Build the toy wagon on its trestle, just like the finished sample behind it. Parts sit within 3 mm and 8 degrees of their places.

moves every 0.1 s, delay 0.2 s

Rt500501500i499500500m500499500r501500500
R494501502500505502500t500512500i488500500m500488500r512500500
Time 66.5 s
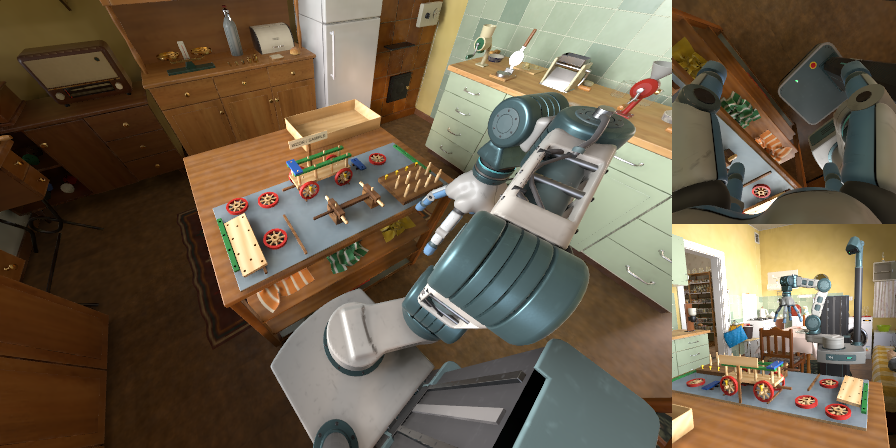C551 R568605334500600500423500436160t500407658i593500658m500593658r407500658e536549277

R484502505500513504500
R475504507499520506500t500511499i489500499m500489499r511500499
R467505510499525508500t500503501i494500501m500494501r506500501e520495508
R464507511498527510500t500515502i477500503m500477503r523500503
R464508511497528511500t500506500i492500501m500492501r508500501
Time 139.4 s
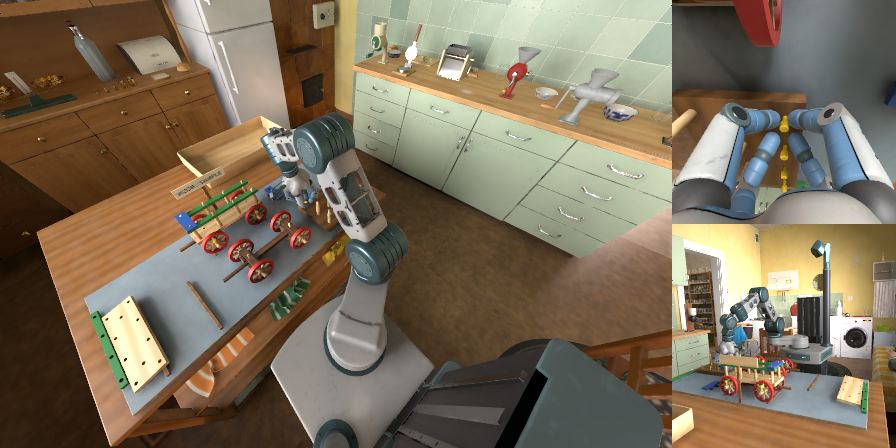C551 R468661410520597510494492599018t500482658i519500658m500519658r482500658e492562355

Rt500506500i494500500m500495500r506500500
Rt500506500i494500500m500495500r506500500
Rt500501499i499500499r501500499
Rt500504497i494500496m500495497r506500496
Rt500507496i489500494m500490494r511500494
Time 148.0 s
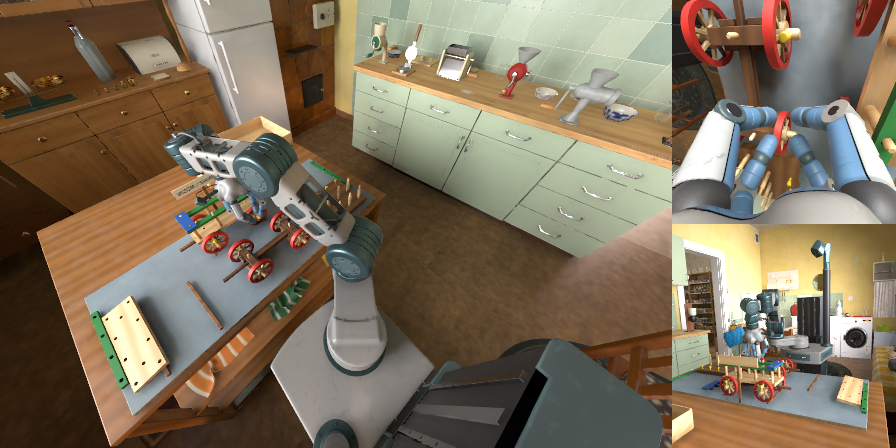C551 R434639380528596490497511599030t500475657i524500658m500525657r476500657e467566345

R544501542506498500500
R545502543506499501500
R544505543506499501500
R544508542505499502500
R542514541505499503500
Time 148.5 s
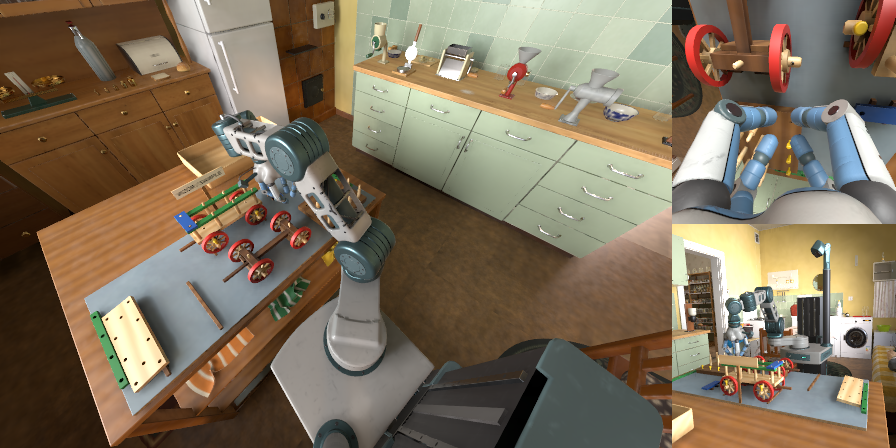C551 R458640402527596501494500600030t500475657i524500658m500525657r476500657e482562351

R540520539505499504500e534511513
R533524532505500504500
R524525523504500503500
R512517512503500502500
R504507504
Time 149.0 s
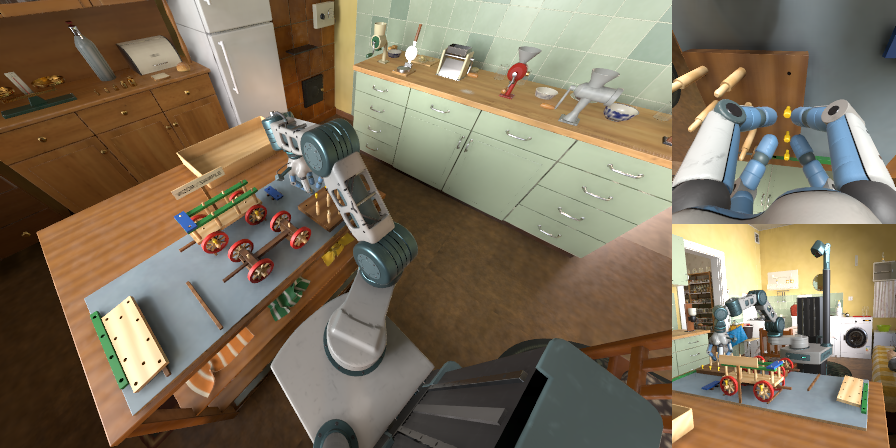C551 R476651420522597508494493600030t500475657i524500658m500525657r476500657e496567358

R500501500
hold
hold
R500510499500499501500
R500519499
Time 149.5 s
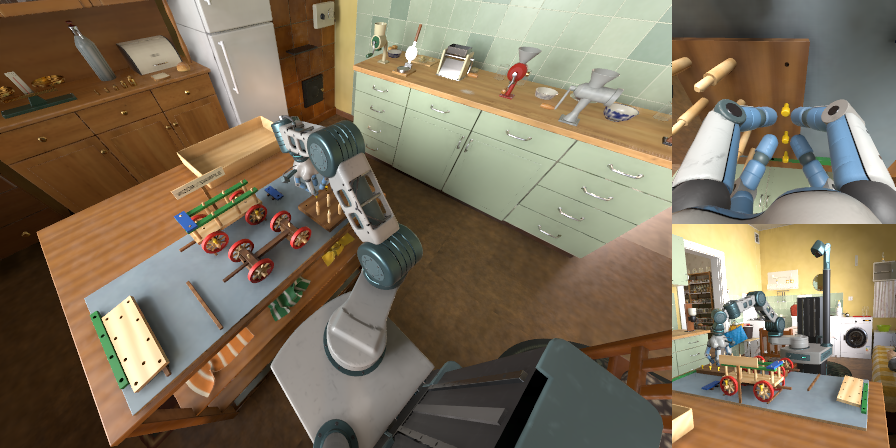C551 R478653422521597510494491599030t500475657i524500658m500525657r476500657e498568358

R501519500
R500513500
R500507499
hold
hold
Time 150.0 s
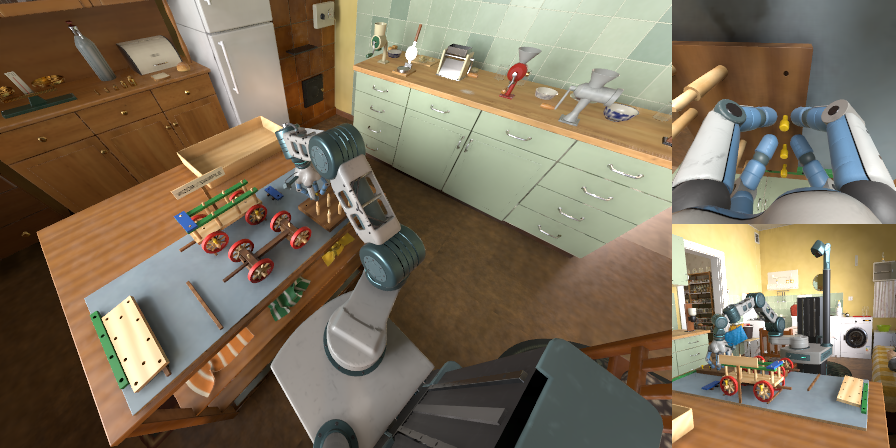C551 R478660421520597510493491599030t500475657i524500658m500525657r476500657e498570359

Rt500505500i495500500m500496500r505500500
R500500501
R500501501t500505500i495500500m500495500
Rt500505500i495500500m500495500r505500500
Rt500505500i495500500m500495500r505500500
Rt500505500i495500500m500495500r505500500
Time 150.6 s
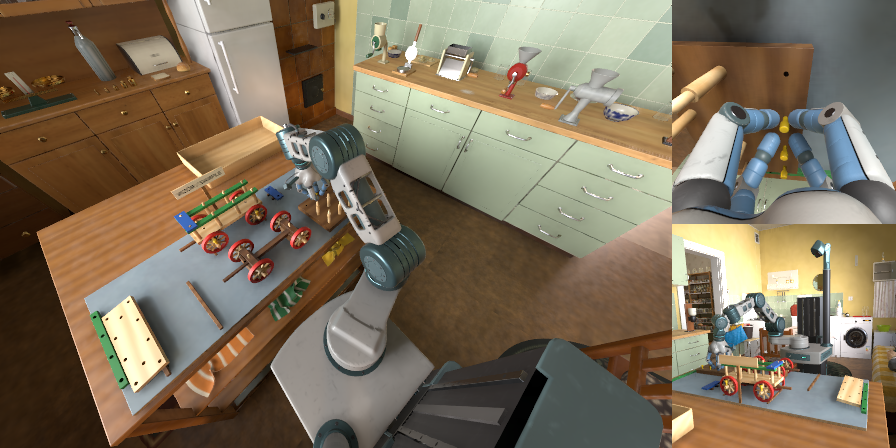C551 R478661421520597510493491599021t500481657i520500658m500520657r480500657e498570359

Rt500505500i495500500m500495500r505500500
Rt500505500i495500500m500495500r505500500
Rt500503500i497500500m500495500r503500500
Rt500503498i495500497m500496497r504500497
Rt500505496i491500494m500492494r509500494
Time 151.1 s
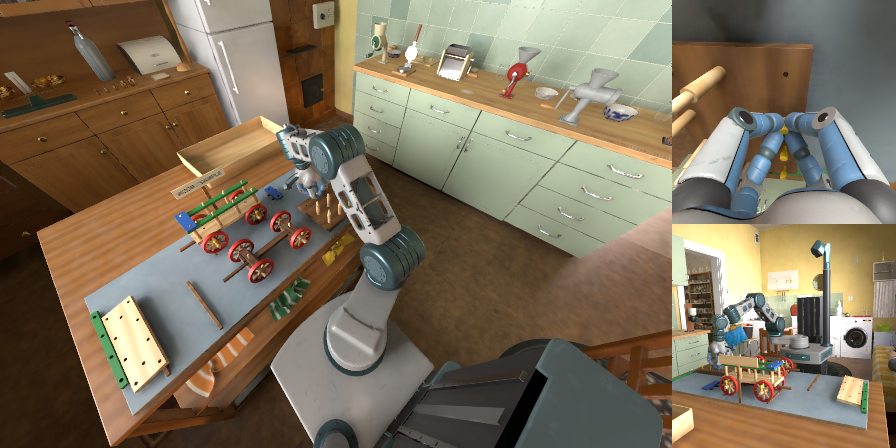C551 R478660421520597510493491599008t500487658i514500659m500514658r486500658e498570359

Rt500508495i487500492m500488492r513500492
Rm500488494r512500494
Ri488500494m500489495
hold
hold
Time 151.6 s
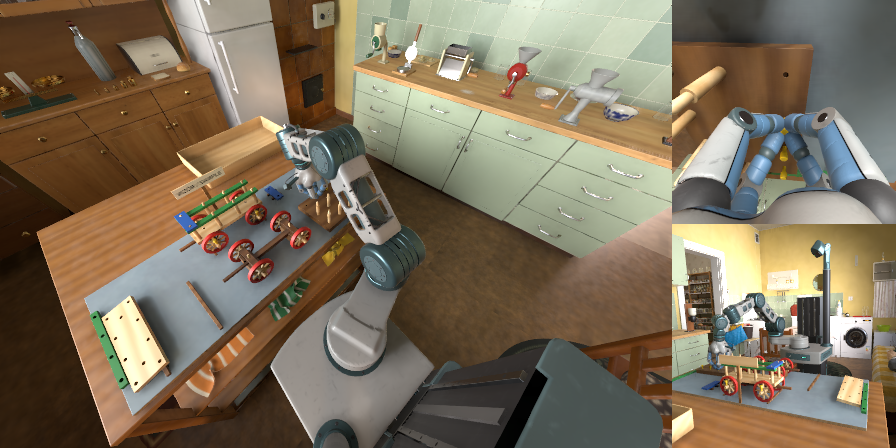C551 R478661421520597510493491599007t500488657i513500657m500513657r487500657e498570359

R500483500
R498467498499500500500
R490463491498500498500
R481469483497500496500
R469476474495500495500
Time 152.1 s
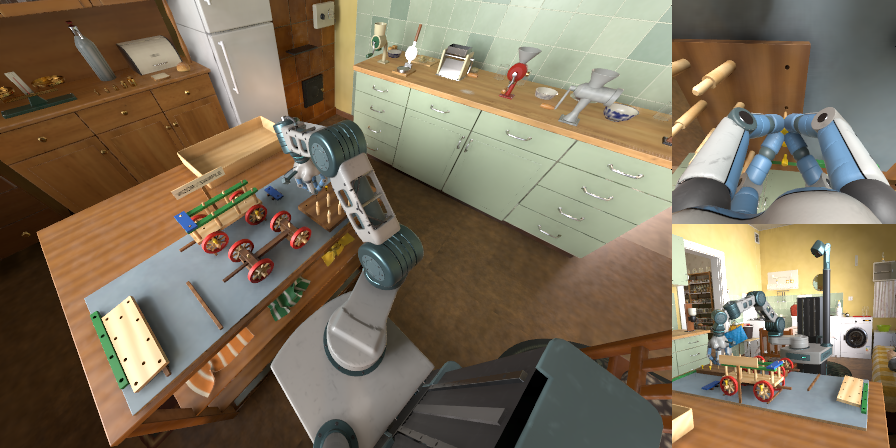C551 R476650420521597509493492599007t500488657i513500657m500513657r487500657e497566357

R461482466495500494500
R456489462494500493500
R455495460494500493500
R455501460494500493500
R458505461495500493500
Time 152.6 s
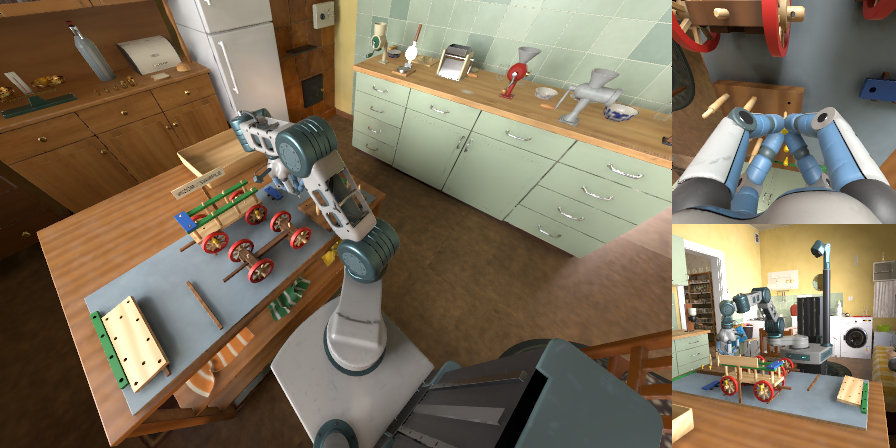C551 R457641403529596500493502600007t500488657i513500657m500513657r487500657e479563352

R465509468496500494500
R475511477496501496500
R488508488
R496503496499500499500
hold
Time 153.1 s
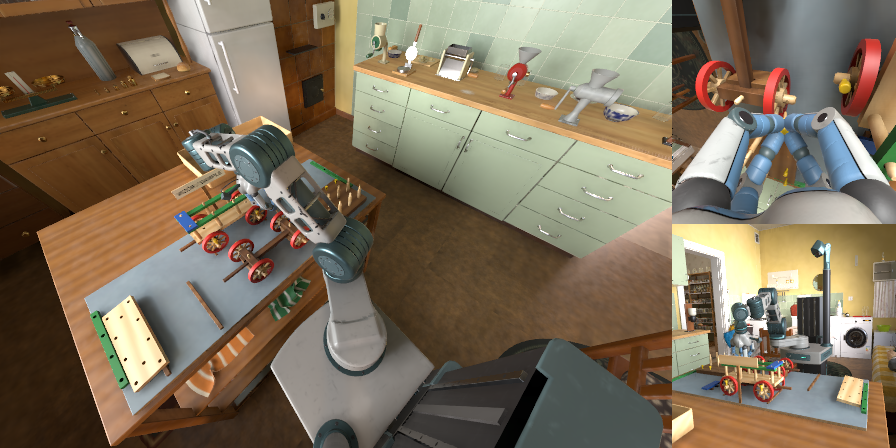C551 R442645389537593493494509599007t500488657i513500657m500513657r487500657e461566348

hold
hold
R502504499501500501500e507506502
R502507498503500501500
R503507498
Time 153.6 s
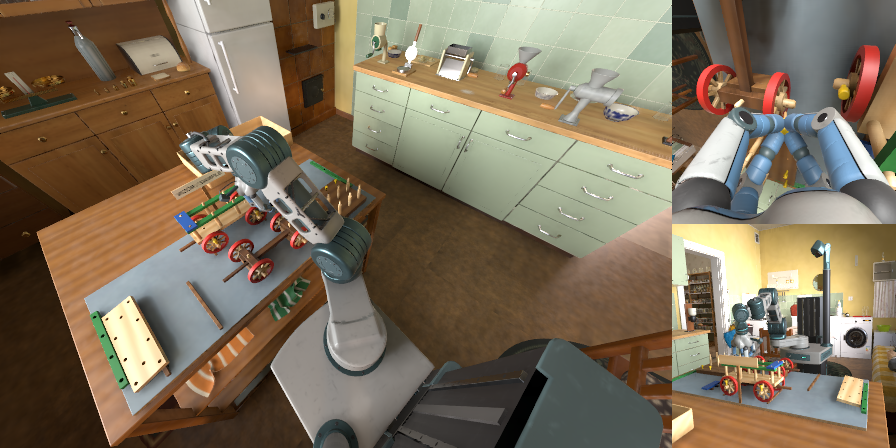C551 R442645389537593494493509599007t500488657i513500657m500513657r487500657e462567349

R501505498
R500505499
R501505500500500501500
R502505499501500502500
R502505498502500503500
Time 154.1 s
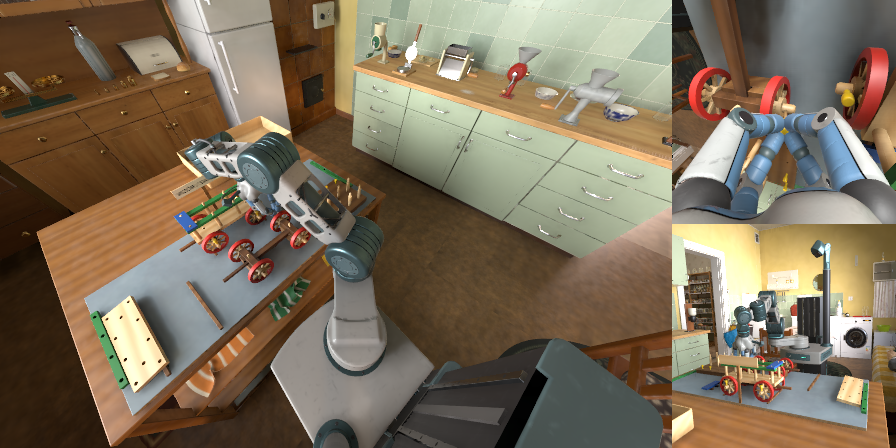C551 R442649388536593496493507600007t500488657i513500657m500513657r487500657e465570348

R502503499
hold
hold
hold
hold
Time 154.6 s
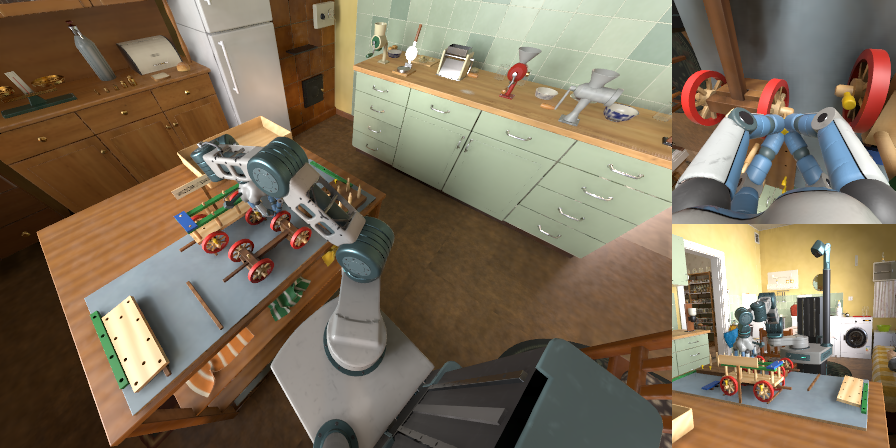C551 R443650388534594498493505600006t500488656i513500657m500514657r487500657e469572348

R500501500t500503499i494500497m500494497r506500497
Rt500501500i500500499m500500499r499500500
Rt500498500i502500500m500502500r498500500
R500498501t500496500i504500500m500504500r496500500
R498488502t500493500i506500500m500505500r494500500
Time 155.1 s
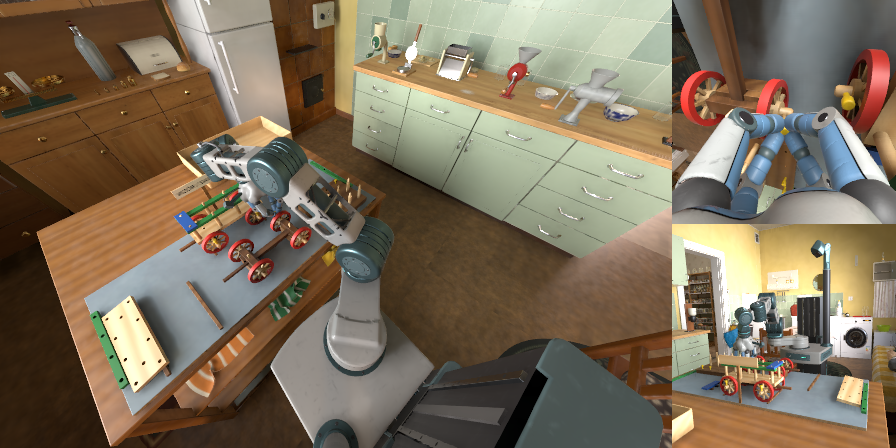C551 R442650388534594498493505600009t500488657i514500657m500516657r486500657e468572348

R497479503t500492501r494500500
R497484502m500502500
Rt500498500r499500500
hold
hold
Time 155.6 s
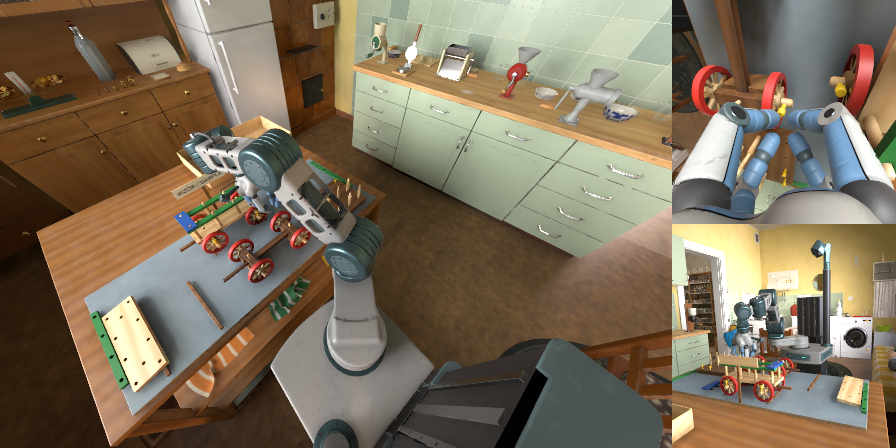C551 R441644389534594498493505600021t500479657i520500657m500520657r480500657e466567348

hold
R513496512502500502500t500496500i504500500m500505500r496500500
R527493525505500504500
R539494534506500506500m500504500
R542499537506500507500i502500500
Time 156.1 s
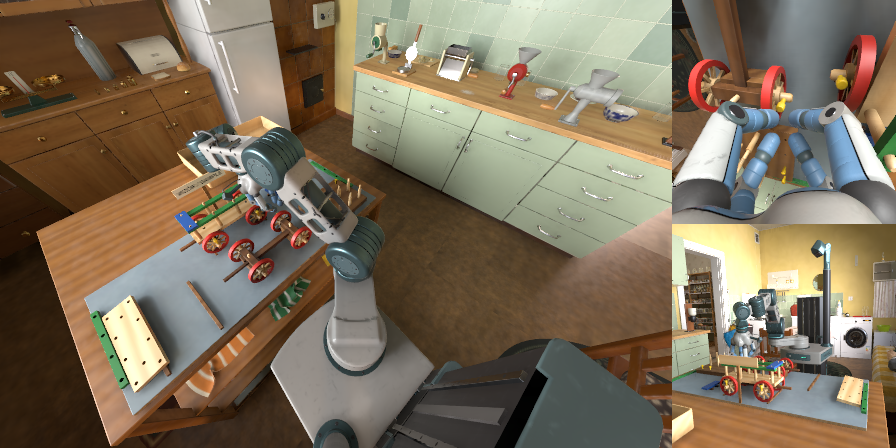C551 R447643394532595501493501600027t500477657i523500657m500523657r478500657e472566349

R543503539506500507500
R544505540506500507500e546506507
R543507540506500508500
R544509540506500508500
R543512539507500508500
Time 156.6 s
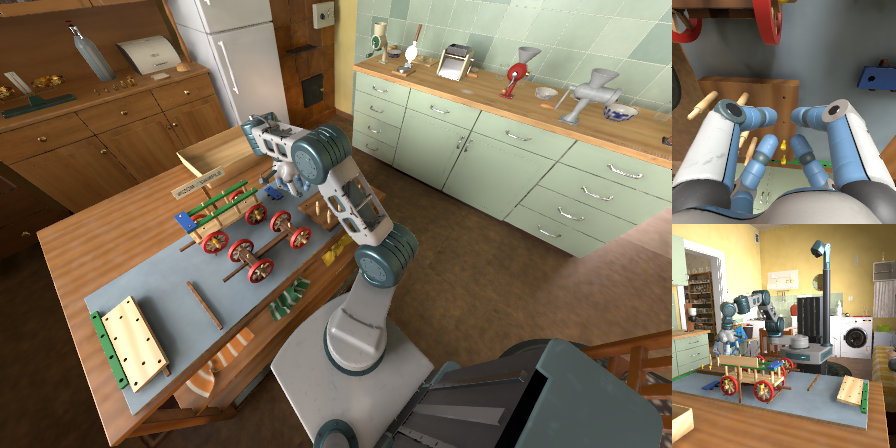C551 R469645414520597511494490599030t500476657i525500657m500525657r476500657e495567353

R540515537506500507500
R533515530505500507500
R525514523504500505500
R513509512503499503500
hold
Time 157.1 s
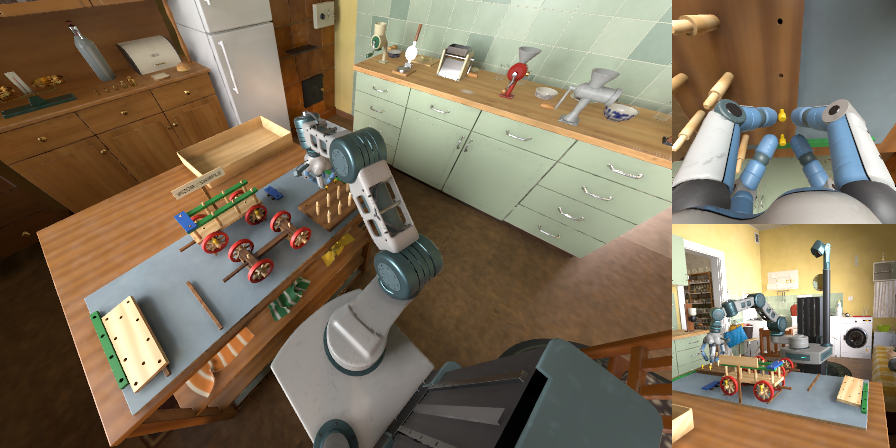C551 R487652431510598520496480598030t500476657i525500657m500525657r476500657e511571356

hold
R500500500
hold
R500505500e500506501
R500514499500500501500
R499519499
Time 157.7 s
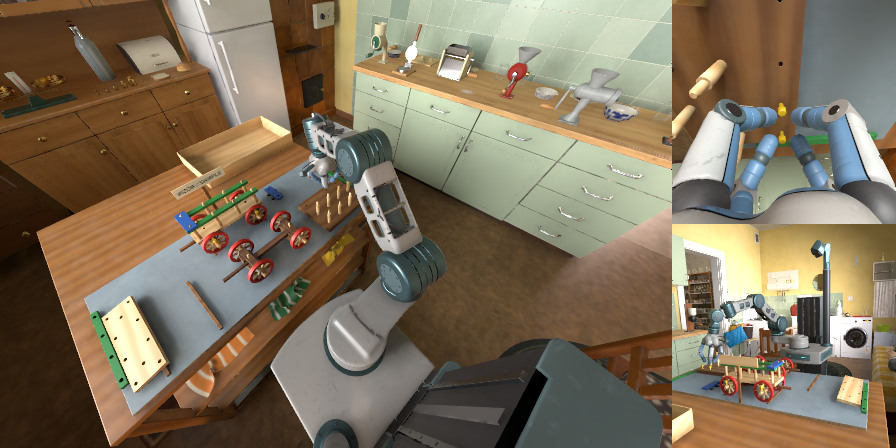C551 R488653432508597521495479598030t500476657i525500657m500525657r476500657e513572356

R500516500
R499510500
hold
R500501500
hold
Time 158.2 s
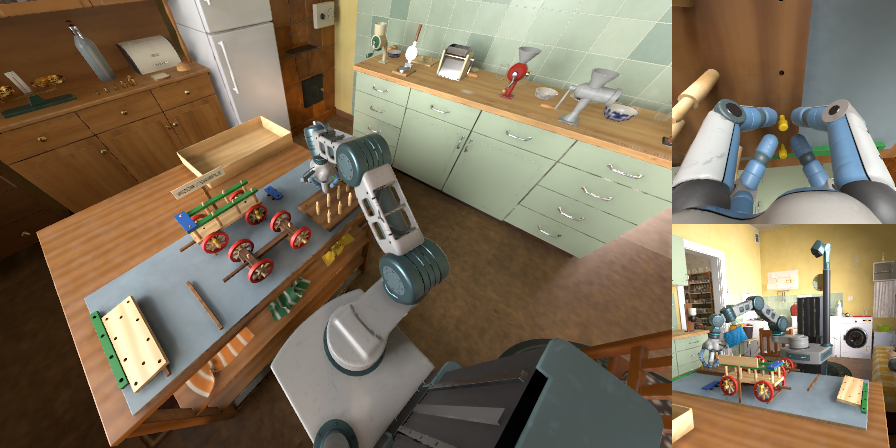C551 R488660432508597521495479598030t500476657i525500657m500525657r476500657e513574357

Rt500504500i496500500m500495500r504500500
R500500500
Rt500504500i496500500r504500500
Rt500504500i496500500m500495500r504500500
Rt500504500i496500500m500495500r504500500
Rt500504500i496500500m500495500r504500500
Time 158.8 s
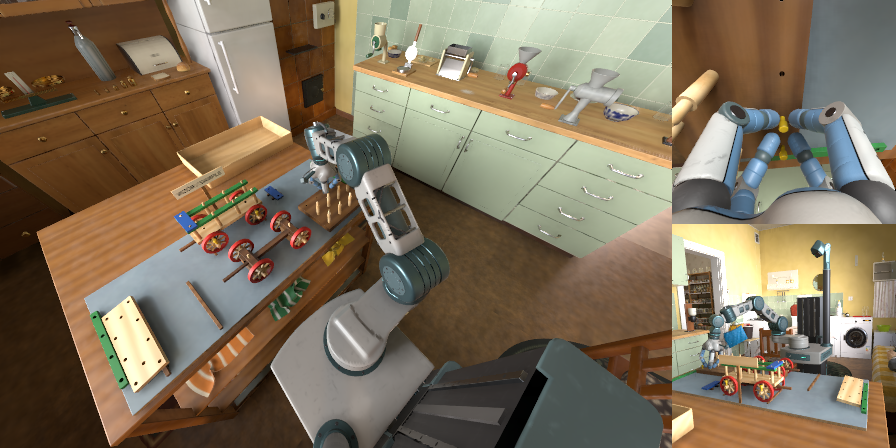C551 R488660432507597521495479598020t500481657i520500657m500519657r480500657e513574357

Rt500504500i495500500m500495500r504500500
Rt500504500i495500500m500495500r504500500
Rt500504500i495500500m500495500r504500500
Rt500499500i495500500m500499500r504500500
R500501500t500501500i499500500m500498499r501500500
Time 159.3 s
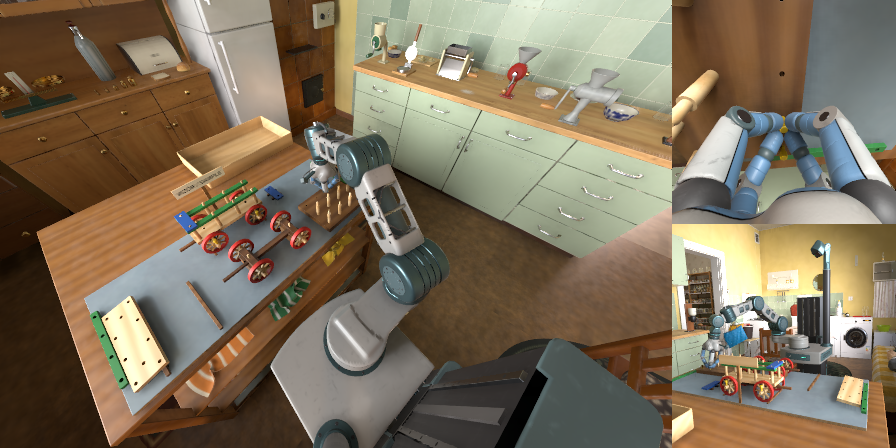C551 R488660432507597521495479598008t500486658i514500658m500513658r486500657e513574357

Rt500504498i495500497m500493496r504500497
Rt500507497i490500494m500489494r509500495
Rt500509496i487500493m500486493r512500494
Rt500508496m500487493r511500494
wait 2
R500484500
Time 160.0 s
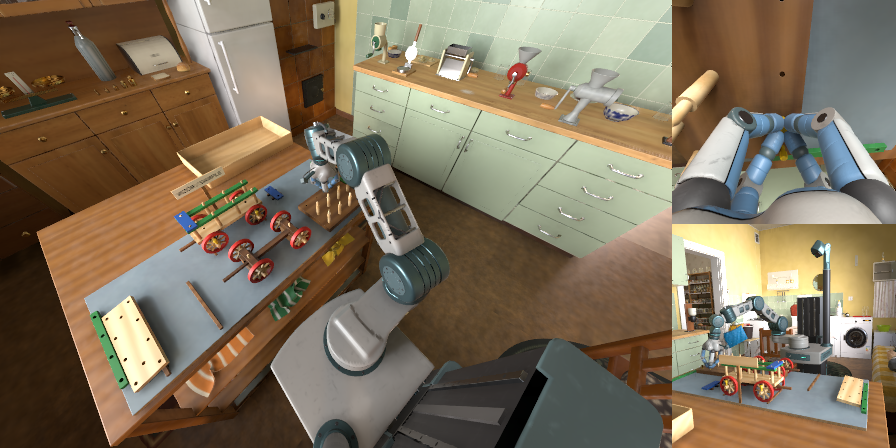C551 R488660432507597521495479598006t500487657i513500657m500512657r488500657e513574357

R498468499
R489462493500501500500
R478466485500501500500
R466468476
R459469468501501501500e485488480
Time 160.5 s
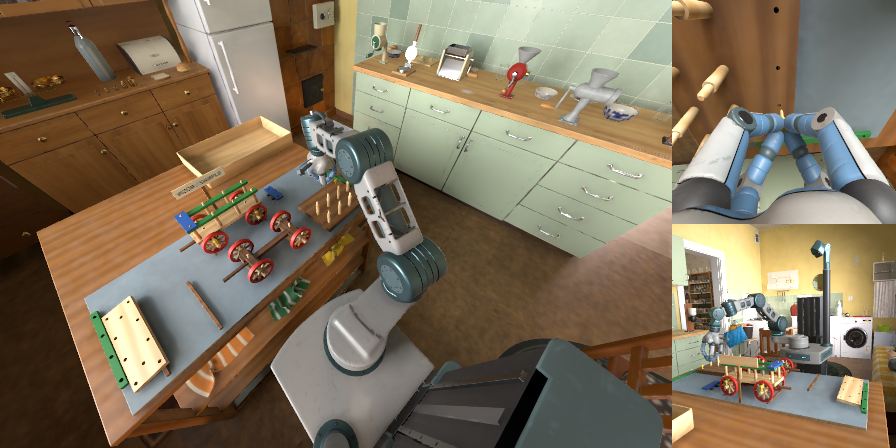C551 R484647429507597522496479598006t500487657i513500657m500512657r488500657e512568354

R454475463e483490479
R455480459e482491479
R456486455501500500500
R458488451502500501500
R462490448502500501500
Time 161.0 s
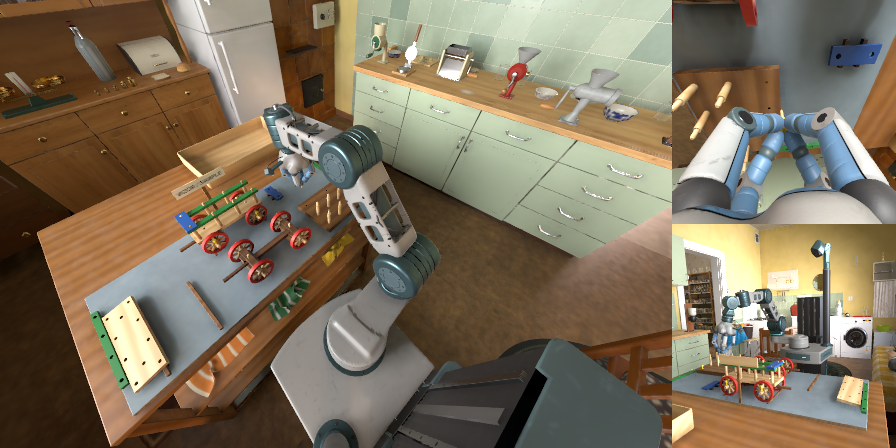C551 R461634410506597524497477597006t500487657i513500657m500512657r488500657e503562342

R465492446502500501500
R470494443502500501500
R474494440502500502500e498495472
R480495439502500503500e502496471
R484497438503500503500e506491473
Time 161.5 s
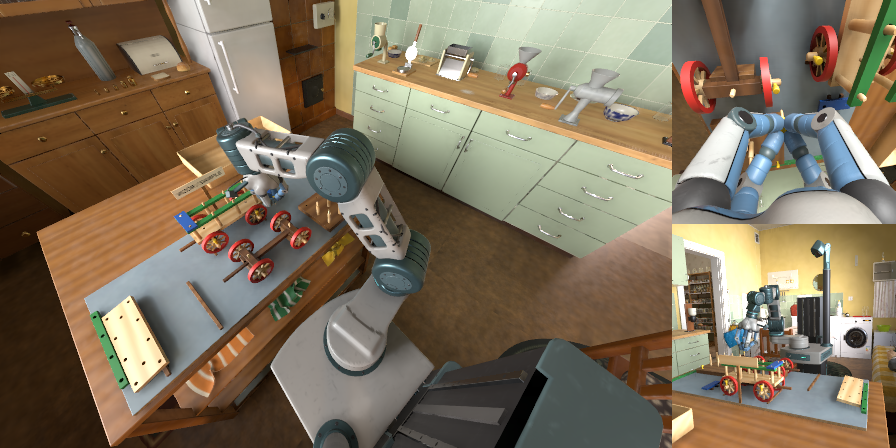C551 R443630381503596528498472596006t500487657i513500657m500512657r488500657e500558328

R491499436503500503500e511485477
R496502435502499503500e514483483
R503505436502499504500e518483489
R509511439502500504500e518485494
R514520447502500505500e515489499
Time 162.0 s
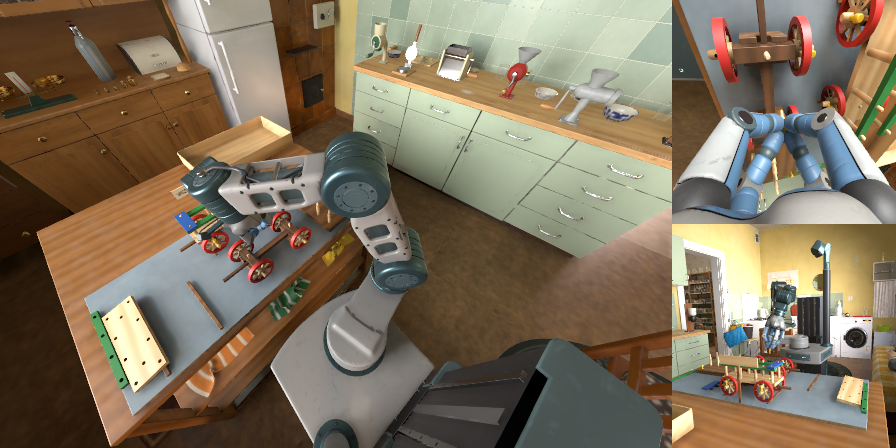C551 R439630347497594534499466594006t500487657i513500657m500512657r488500657e507551317

R516527457502499505500e510493502
R511530474e500497502
R504527488e492500501
R500517497e493501501
hold
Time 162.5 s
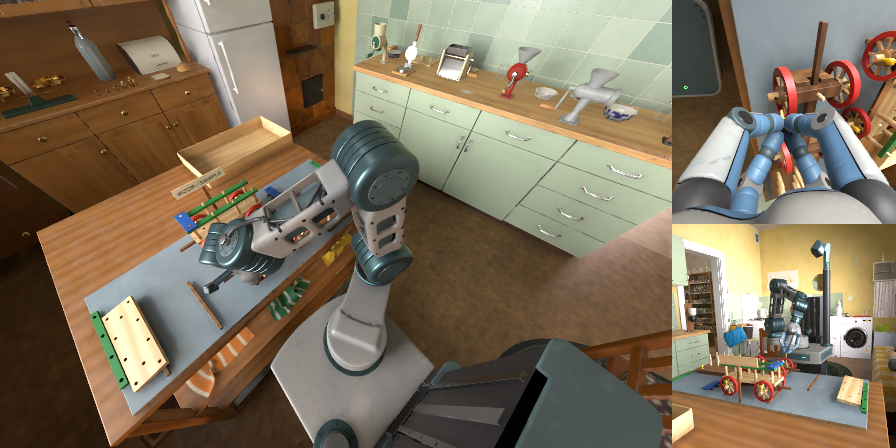C551 R444643329490592537501462593006t500487657i513500657m500512657r488500657e509548317

R501500500
hold
hold
R499503501502500500500
R498506502504501501500i488500493m500488494
R498507501e490500500
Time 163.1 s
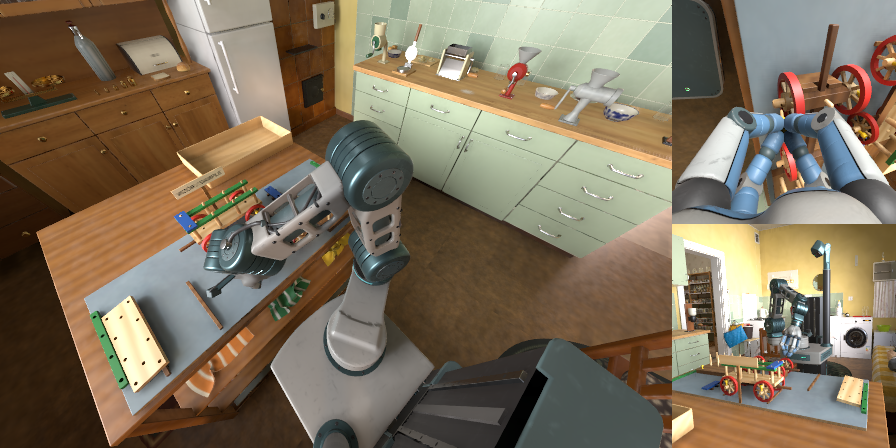C551 R444645329490592538501462593006t500487657i513500657m500512657r488500657e508548317

R500506501501500500500e492499503
R500505501e494499503
R499505501e495500501
R498506501499500499500e494500502
R498506502498500497500e493500503
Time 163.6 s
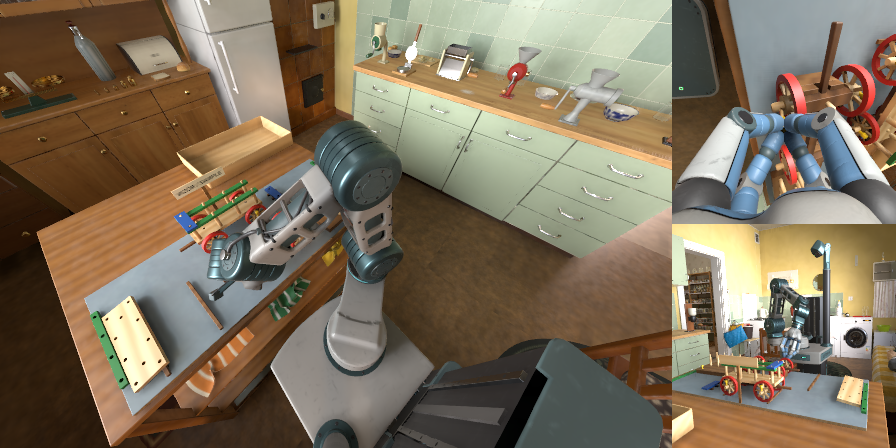C551 R444648330490591540502460592006t500487657i513500657m500512657r488500657e504548317

R499503501498500498500
hold
R500500500
hold
hold
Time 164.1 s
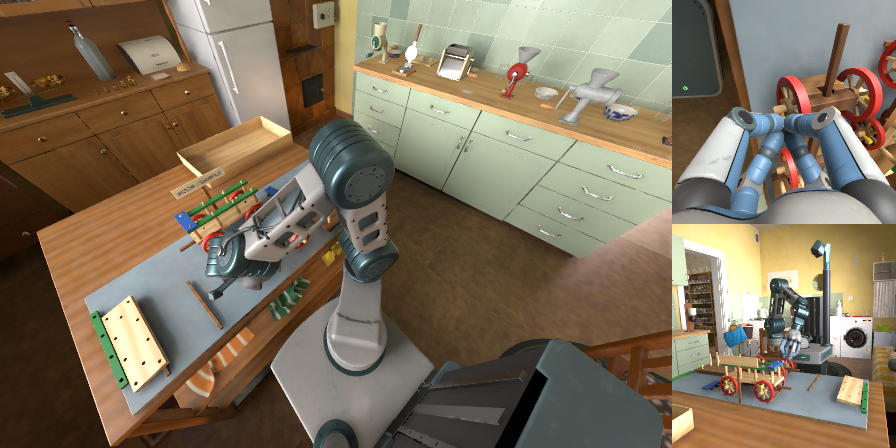C551 R443650330492592538501462592006t500487657i513500657m500512657r487500657e503548318

R501500500t500506497i490500495m500490495r508500496
R501500499t500502499i496500498m500496498r503500498
R501500499t500499500i501500500m500501500r499500500
R501498499t500497500i503500500m500503500r497500500
R503489498t500495500i505500500m500505500r495500500e505496506
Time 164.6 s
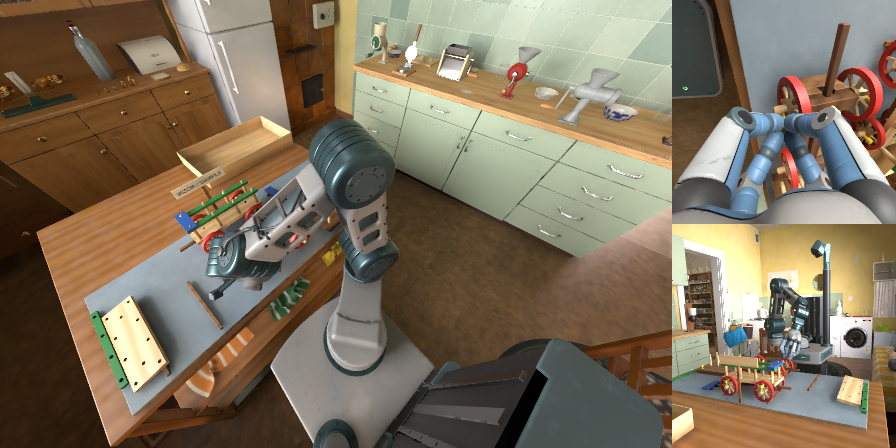C551 R444650330492592538501462592008t500486657i514500657m500513658r487500657e503548318

R504480496t500494500i506500500m500507500r494500500e509495509
R503484497t500496500i504500500m500505500
hold
hold
hold
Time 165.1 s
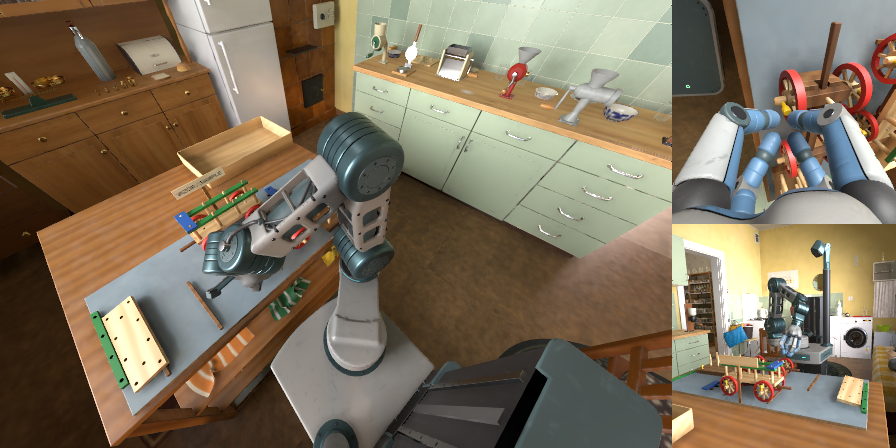C551 R445644328492592538500462593021t500480657i519500657m500520658r480500657e506546321

R507495515500500499500t500496500i505500500m500505499r495500500
R514490531499500498500m500505499
R520487545498500498500m500504500
R523486551498500498500
R525488554498500498500t500499500
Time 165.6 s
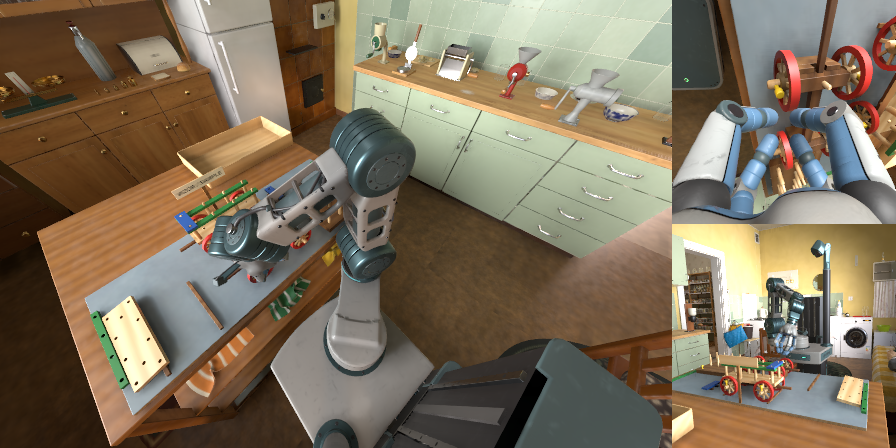C551 R450641339494593537500463593029t500476657i524500657m500524657r476500657e514546323

R526490556498500498500
R525493556498500498500
R525494556498500498500
R525495556499500498500
R525496556499500498500
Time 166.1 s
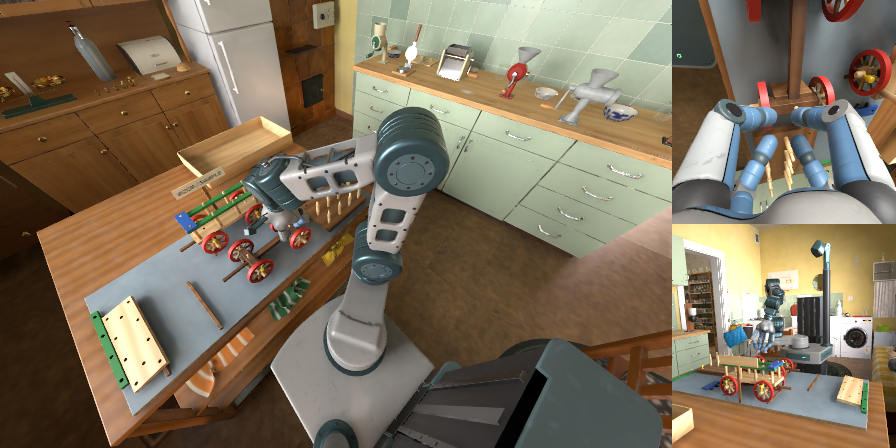C551 R463636368498595532498468595030t500475657i524500657m500525657r475500657e524546322

R525497556499500498500
R526499556499501498500
R525500556499501498500
R525502556498500498500
R525504557498500497500
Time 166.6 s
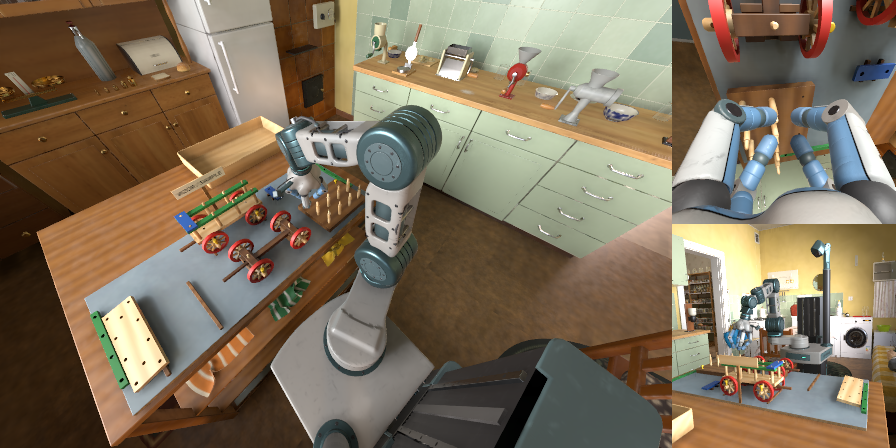C551 R477635398501596528498472596030t500475657i524500657m500525657r475500657e519547329

R525506556499500497500e490514537
R523509555499500498500
R524514554499500498500
R521523551499500498500
R518531546499500498500
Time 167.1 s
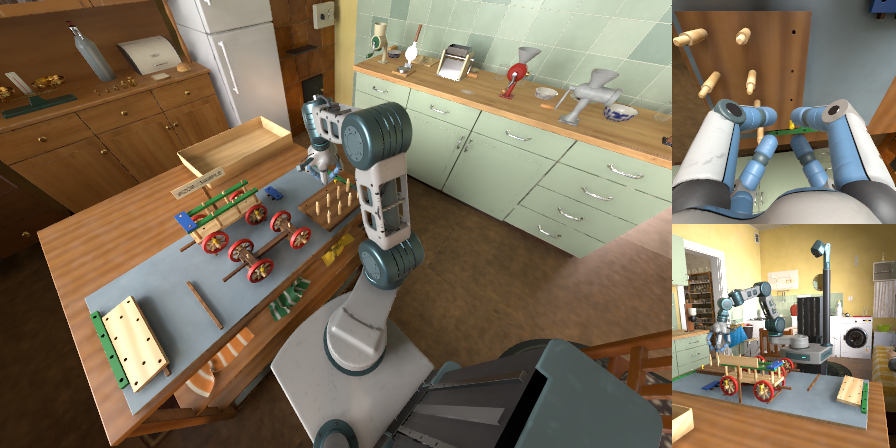C551 R491639427505597524496477597030t500475657i524500657m500525657r475500657e514554349

R514532536499500498500
R509528525
R503517512500500499500
hold
R498500500
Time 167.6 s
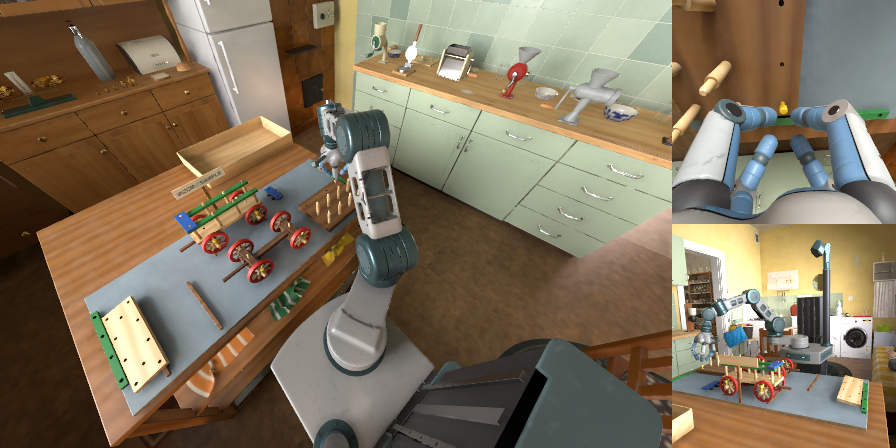C551 R499652443508598521496480598030t500475657i524500657m500525657r475500657e511565365

hold
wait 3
R499500500
hold
hold
hold
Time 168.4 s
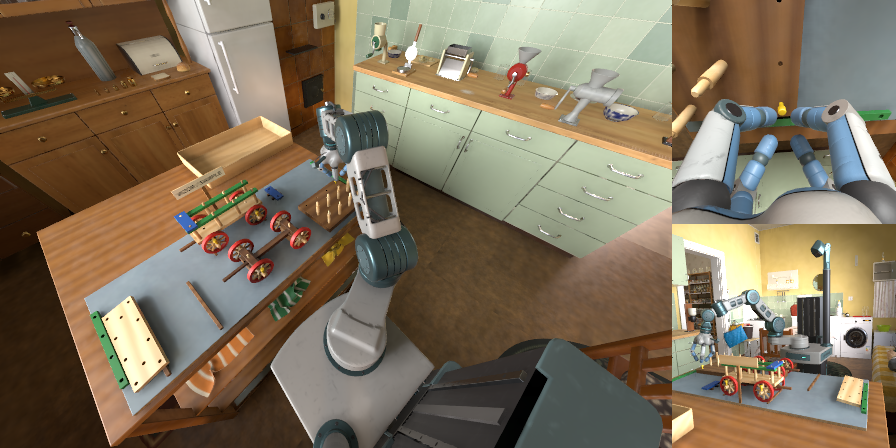C551 R498652443508597521496479598030t500475657i524500657m500525657r475500657e511565365

R499510499
R499520499
R500521500
R500514500
R500507500
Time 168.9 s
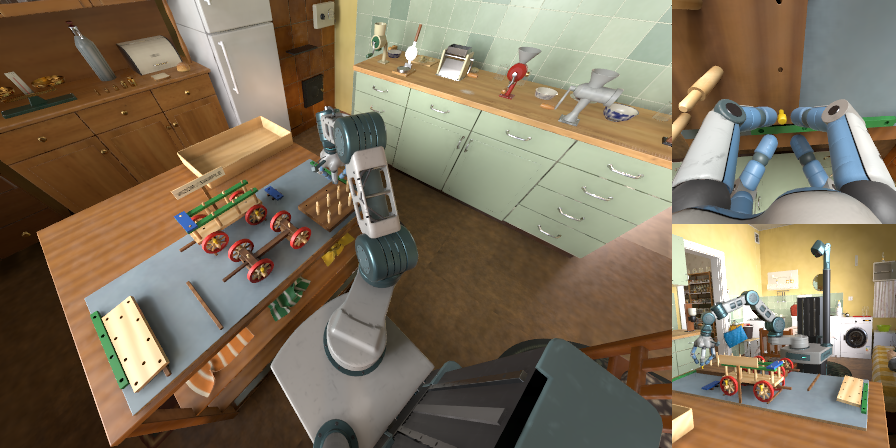C551 R498659443508597521496479598030t500475657i524500657m500525657r475500657e511566366

hold
R500500500
Rt500504500i495500500m500495500r504500500
R500500500
R500501500t500505500m500495500
Rt500505500i495500500m500495500r504500500
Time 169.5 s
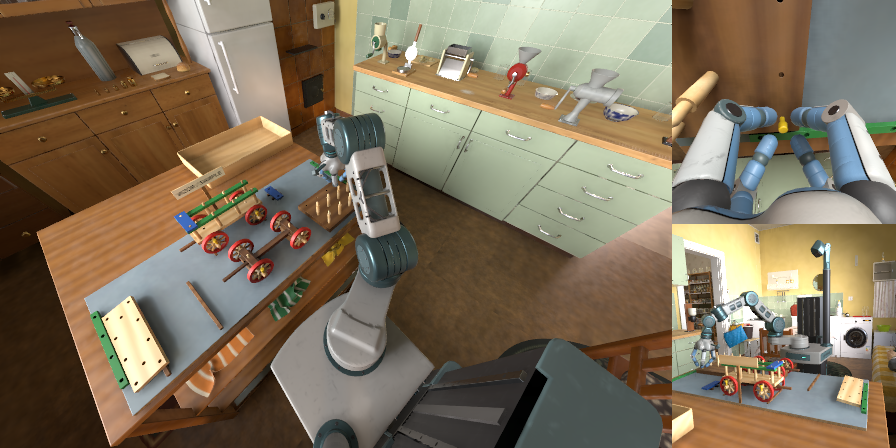C551 R498660443508597521496479598026t500477657i522500657m500523657r477500657e510567367

Rt500505500i495500500m500495500r504500500
Rt500505500i495500500m500495500r504500500
Rt500505500i495500500m500495500r504500500
Rt500505500i495500500m500495500r504500500
Rt500505500i495500500m500495500r504500500
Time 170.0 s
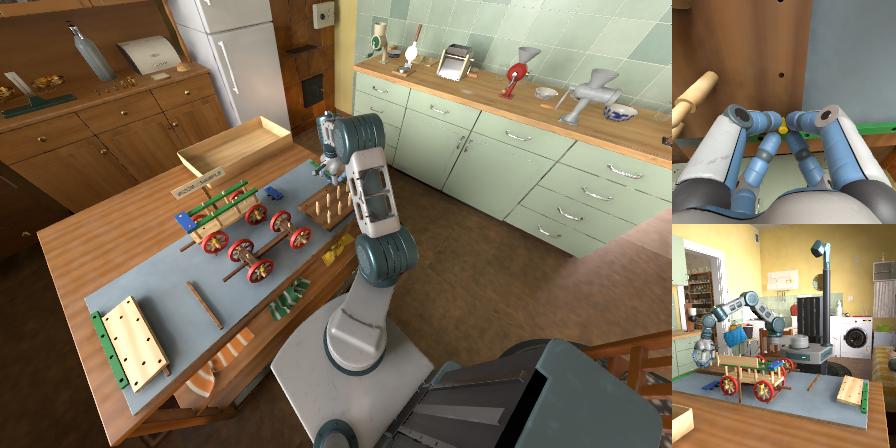C551 R498661443508597521496479598012t500485657i515500657m500516658r482500657e510567367

Rt500499500i499500500m500500499r504500501
Rt500502499i498500499m500496498r501500500
Rt500506497i493500496m500491496r505500497
Rt500509496i488500494m500487494r509500494
Rt500510495i486500493m500486493r512500493
